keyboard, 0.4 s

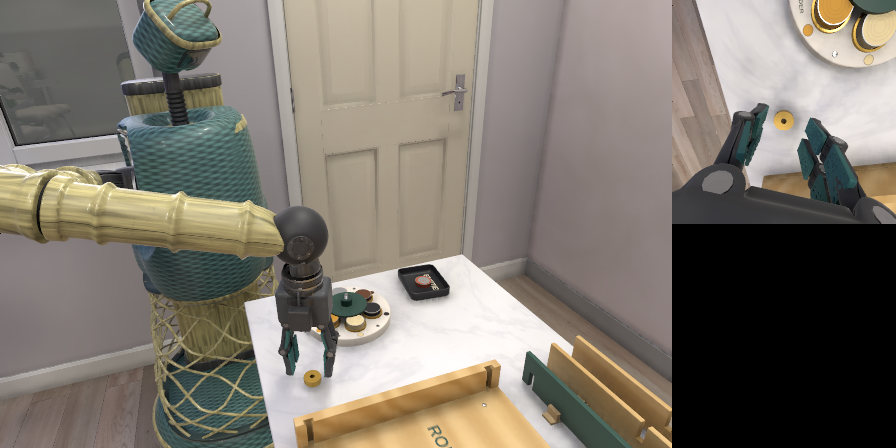R -72 518 572, 0 100 -1, 99 0 -13, 51. Camera 574, -2 43 90, 100 6 0

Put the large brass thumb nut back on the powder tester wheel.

> a1 f26 w2 q1 x9
